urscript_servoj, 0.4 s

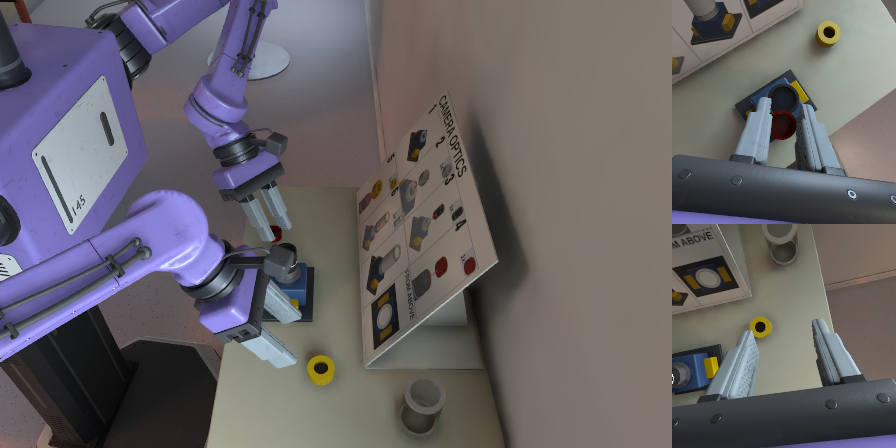R joints 145 63 45 137 59 74 47, 458 -204 195, 53 5 -85, 10 -100 0, 53. L joints 121 38 66 138 53 65 55, 394 19 153, 44 -32 -84, -58 -82 0, 27. Torso joints 702. Camera 554 -558 749, -8 71 -70, 99 13 3
servoj([2.5373, 1.1024, 0.7786, 2.3998, 1.0271, 1.3001, 0.8149]) # right
rq_move(110) # right
servoj([2.1168, 0.6666, 1.1534, 2.4107, 0.9254, 1.1330, 0.9646]) # left
rq_move(183) # left
set_torso([0.702])

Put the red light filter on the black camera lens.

servoj([2.1090, 0.6449, 1.1561, 2.3838, 0.9331, 1.1302, 0.9566]) # left
rq_move(199) # left
